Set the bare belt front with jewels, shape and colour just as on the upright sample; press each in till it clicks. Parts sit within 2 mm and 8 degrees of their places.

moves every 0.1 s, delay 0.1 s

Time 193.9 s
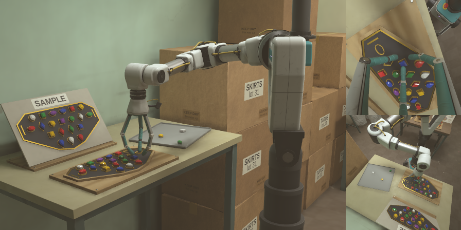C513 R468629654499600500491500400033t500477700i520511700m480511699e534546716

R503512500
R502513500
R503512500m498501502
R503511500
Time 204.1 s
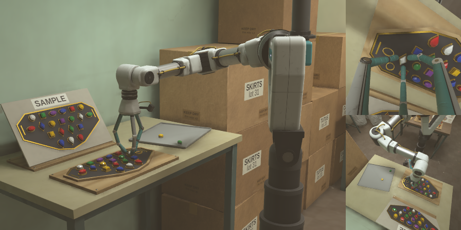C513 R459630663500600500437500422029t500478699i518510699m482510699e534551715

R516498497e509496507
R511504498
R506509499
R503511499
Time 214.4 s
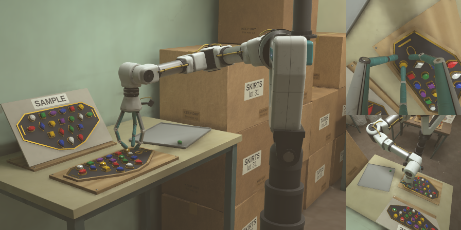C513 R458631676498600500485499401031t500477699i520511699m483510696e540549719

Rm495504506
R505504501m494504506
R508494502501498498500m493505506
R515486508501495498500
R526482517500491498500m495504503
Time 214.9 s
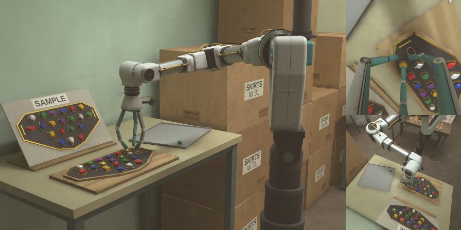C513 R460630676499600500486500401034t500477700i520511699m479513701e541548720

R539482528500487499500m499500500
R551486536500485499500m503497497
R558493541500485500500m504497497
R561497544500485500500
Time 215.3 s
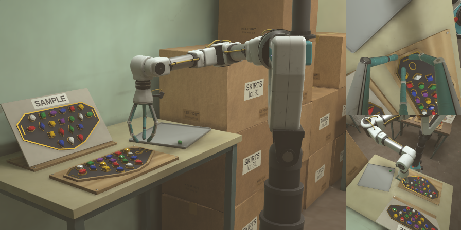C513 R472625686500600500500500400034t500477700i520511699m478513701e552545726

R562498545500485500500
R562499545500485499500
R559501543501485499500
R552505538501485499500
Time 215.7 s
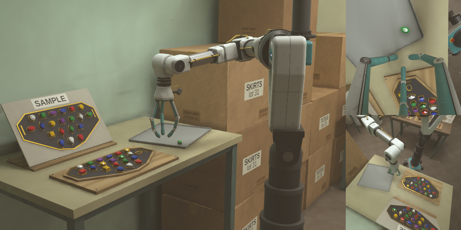C513 R492625701499600500517500401033t500477700i520511699m480512700e575540733

R542510529501486499500
R529515519500488500500
R517515511500491500500
R509510505
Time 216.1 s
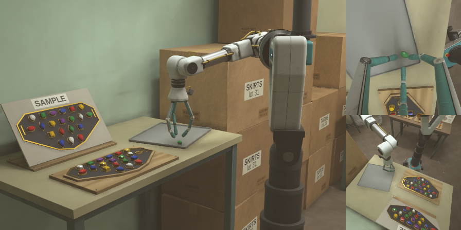C513 R505629711500600500532500405033t500477700i520511699m480512700e591535734

hold
hold
hold
hold
R500505499500501500500
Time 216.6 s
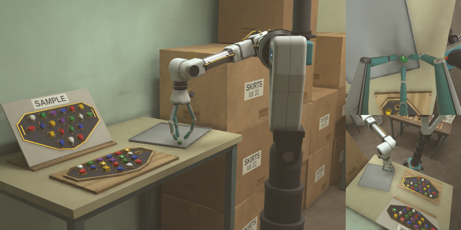C513 R507631712500600500535500406033t500477700i520511699m480512700e593535734

R500511499500502500500
R500514499
R501513499
R501508499
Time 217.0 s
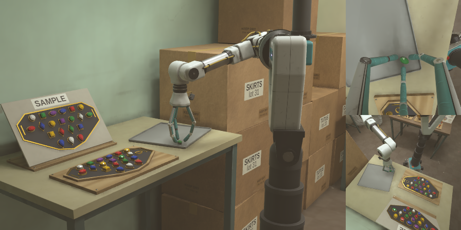C513 R506634712500600500533500406033t500477700i520511699m480512700e592536734

R501504499
hold
hold
hold
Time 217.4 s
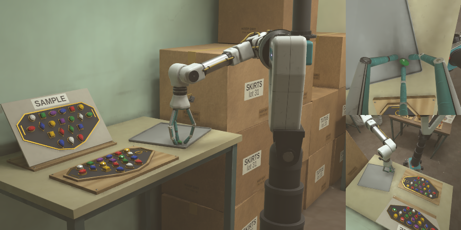C513 R506636712500600500533500406033t500477700i520511699m480512700e591536734

Rt500504499i498499500m504498499
Rt500509499i493496500m508495499
Rt500512500i490494500m511494500
Rt500502499i497498499m503498499
Rt500504498i493496497m507496497
Rt500505497i492496496m508495496
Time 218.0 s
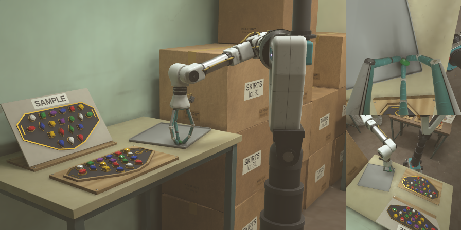C513 R506636712500600500533500406018t500486700i514508700m486508700e591536734

Ri492496498m508496498
Rt500505499
hold
hold
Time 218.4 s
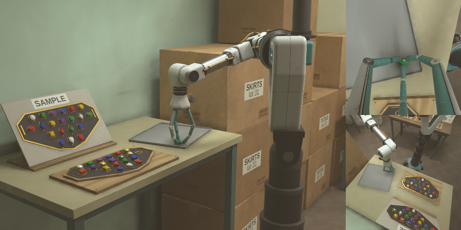C513 R506636712500600500533500406016t500486698i513507699m487507699e591536734

Rm508496497
hold
hold
R501490498
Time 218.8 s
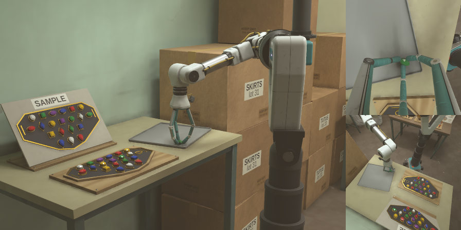C513 R506636712500600500533500406016t500486698i513507699m487507699e591536734

R500481498500501500500
R496473494500506500500
R490470489500512500500
R480474479500518500500
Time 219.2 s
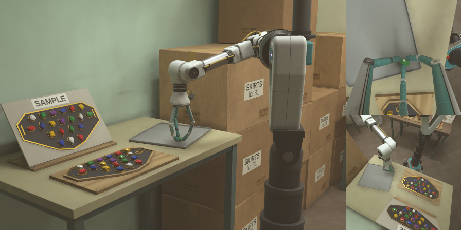C513 R506632711500600500531500405016t500486698i513507699m487507699e592535734

R471481470500521499500
R465489464500523499500e457509498
R463494462500524499500
R461496462501525500500
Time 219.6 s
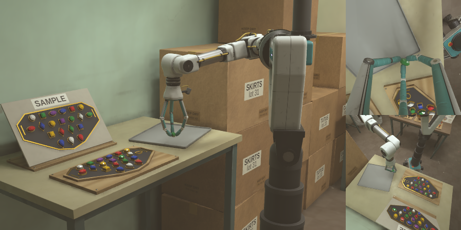C513 R498625703500600500510500401016t500486698i513507699m487507699e583538734

R462497461500525500500
R461498460500524501500
R461499460500524501500
R462500461500524501500
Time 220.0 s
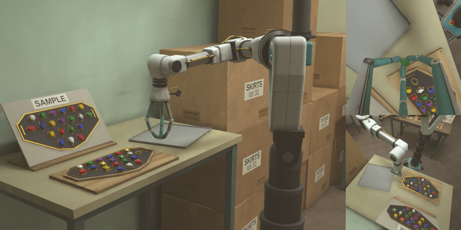C513 R485625691500600500482500402016t500486698i513507699m487507699e566541731

R463502461500524501500
R467506465500524500500
R472509470500524500500
R480513479500521501500
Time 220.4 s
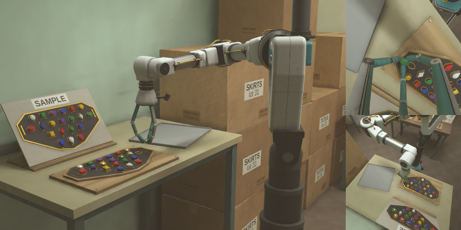C513 R472626679500600500456500410016t500486698i513507699m487507699e551545726

R488513487500517501500t500504499i492497497m508497497
R495510493500511501500
hold
hold
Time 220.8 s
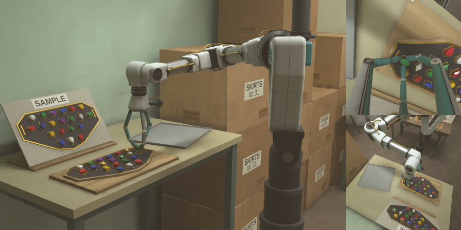C513 R467630674500600500438500421016t500486698i513507699m487507699e544549722

hold
hold
R500502498500501500500
R501505498500502500500
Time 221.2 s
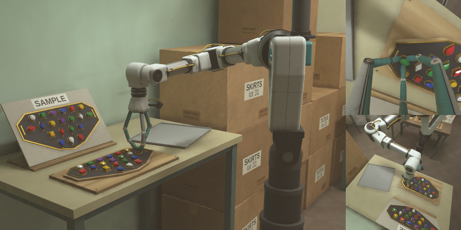C513 R467631673500600500437500422016t500486698i513507699m487507699e544549722

R501507498
R501507499
R501505499
hold
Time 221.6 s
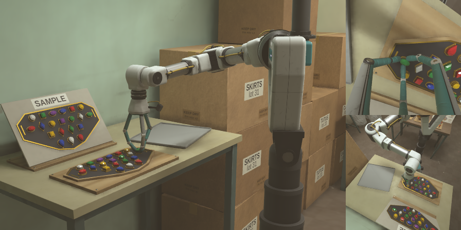C513 R467633673500600500436500424016t500486698i513507699m487507699e544550722

hold
R501501499t500503499i494498498m506499499
R501500499t500501500i498499500m502500500
R501499499t500499500i501500500m499500500
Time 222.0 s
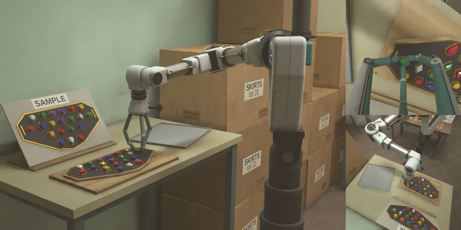C513 R466633673499600500435500424016t500486699i514507699m488507698e544550722

R501498499t500499500i501501500m498501500
R501492499t500498499i501501499m498501500
R502486498t500497500i502502500m498501500
R507484496t500495500i504503500m496502500
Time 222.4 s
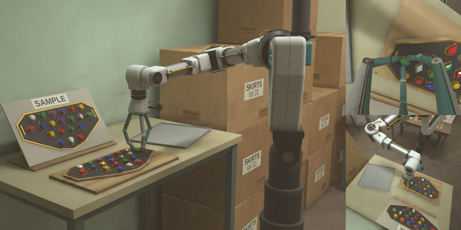C513 R467632673500600500436500424020t500484698i516508699m485508698e544550722

R512487494t500495501m496503501
R514493494t500496501
R513498494m498502501e507496504
R509505496
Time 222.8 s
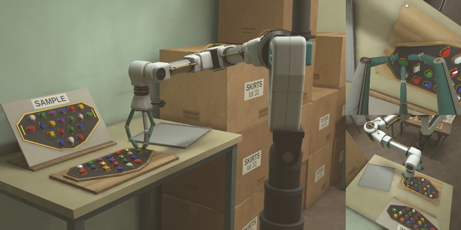C513 R470629672499600500436500424030t500478699i519511699m482511699e546549723

R505509497t500499500
R503512498
R503513499
R503513499
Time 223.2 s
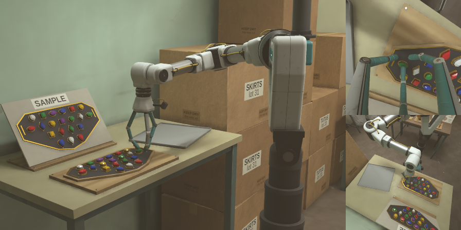C513 R471630671498600500436499424031t500477699i519511699m482510698e547548723

Rm498502503
Rm497502504
hold
Rm496503505
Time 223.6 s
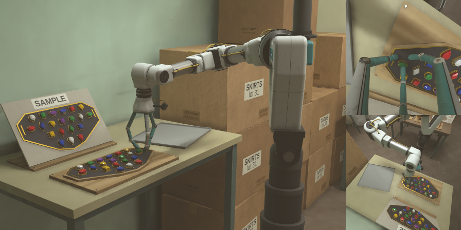C513 R470631671497600500436498424030t500477699i519511699m482509696e547549723

Rm496504505
R505505499t500493500i506504500m489508506
R505496499t500488500i511506500m481513505
R505485497t500484500i515509500m474517504
R503475494t500483500i515509500m467520502
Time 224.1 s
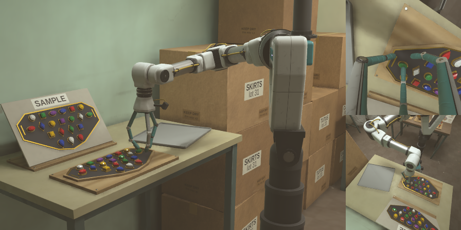C513 R471630671498600500436499424048t500468699i527516699m476514700e547549723

R504465488t500483500i515509500m478512499
R508459481t500483500i515509500m491504498
R510458475t500483500i515509500m495502499
R511457470t500483500i516509500m493504499
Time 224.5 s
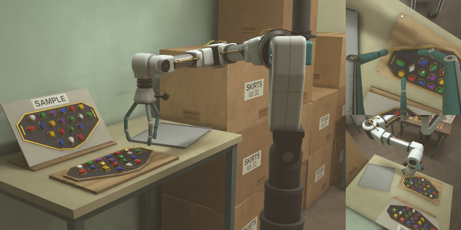C513 R473620668499600500436499424100t500445700i546527699m448530700e546546723

R512459468t500483500i515509500m488507500e487484495
R513460467t500484500i515509500m486508500
R514463466t500488500i511506500m489506500
R513466466t500493500
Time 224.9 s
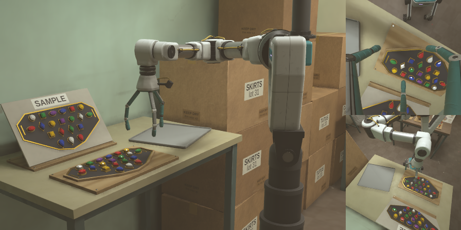C513 R476606657499600500436499424141t500423700i566539700m433539700e542541722

R513470469i503501500
R511474472
R509479478
R507484482
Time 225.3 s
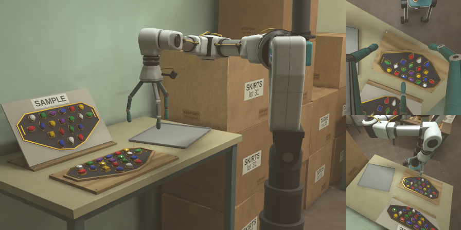C513 R480597648499600500436500424149t500419700i570540700m430540700e537537719

R505489488
hold
R502497496
hold
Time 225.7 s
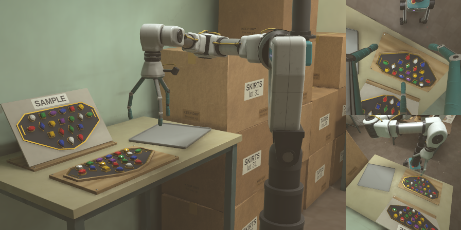C513 R481594644500600500436500424149t500419700i570541700m430540700e534536717

hold
hold
hold
hold
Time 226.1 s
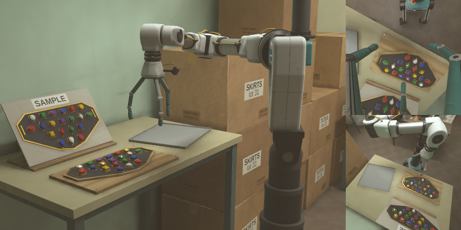C513 R481594644500600500436500424149t500419700i570541700m430540700e534536717

hold
hold
hold
hold
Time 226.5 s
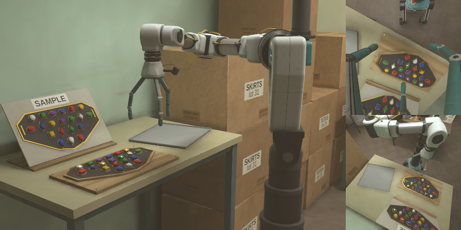C513 R481594644500600500436500424149t500419700i570541700m430540700e534536717

done
